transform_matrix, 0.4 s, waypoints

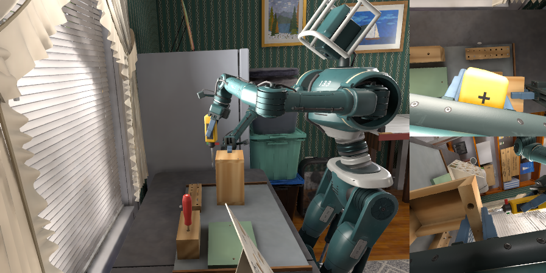R 446 -168 956, 9 100 0, 0 0 100, 15. L 531 -41 1089, 35 -11 -93, -29 -96 0, 42. Base. Camera 555 1122 1351, 0 -97 -23, -100 1 -4
right matrix: -0.996 0.001 0.094 0.446 0.094 -0.001 0.996 -0.168 0.001 1.000 0.001 0.956; gripper: 0.015
left matrix: 0.892 -0.287 0.349 0.531 -0.266 -0.958 -0.108 -0.041 0.365 0.003 -0.931 1.089; gripper: 0.042
base: 0.000 0.000 0.000

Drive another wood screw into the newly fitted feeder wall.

right matrix: -0.995 0.002 0.095 0.447 0.095 -0.004 0.995 -0.168 0.003 1.000 0.004 0.955; gripper: 0.000
left matrix: 0.884 -0.304 0.355 0.590 -0.282 -0.953 -0.114 -0.047 0.373 0.001 -0.928 1.000; gripper: 0.032
